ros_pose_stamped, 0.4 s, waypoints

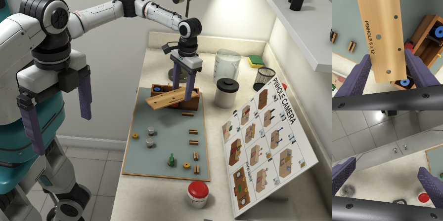R 312 -195 332, 0 0 -100, 29 96 0, 128. L 492 340 130, 0 0 -100, -74 67 0, 68. Base. Camera 612 -649 789, -14 79 -60, 97 23 8
right_pose: {position: {x: 0.3123, y: -0.1949, z: 0.3320}, orientation: {x: -0.147, y: -0.989, z: -0.001, w: 0.001}}
right_gripper: {position: 0.1280}
left_pose: {position: {x: 0.4919, y: 0.3400, z: 0.1305}, orientation: {x: 0.403, y: -0.915, z: 0.000, w: 0.002}}
left_gripper: {position: 0.0681}
base: {forward: 0.0000, left: 0.0000, turn_left: 0.000}

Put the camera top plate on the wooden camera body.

right_pose: {position: {x: 0.3123, y: -0.1949, z: 0.3318}, orientation: {x: -0.147, y: -0.989, z: -0.001, w: 0.001}}
left_pose: {position: {x: 0.5025, y: 0.3721, z: 0.1283}, orientation: {x: 0.151, y: -0.988, z: 0.000, w: 0.000}}
left_gripper: {position: 0.0583}
base: {forward: -0.0001, left: 0.0000, turn_left: 0.000}
